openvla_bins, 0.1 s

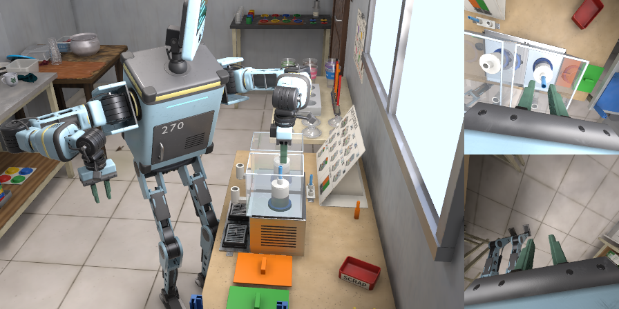R -432 142 1527, 3 87 50, -86 28 -43, 29. L 169 8 1499, 3 87 49, -13 49 -86, 27. Base. Camera 1109, -3 -87 -50

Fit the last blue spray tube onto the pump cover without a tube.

128 128 128 128 128 128 68 142 120 134 128 128 128 67 128 128 128
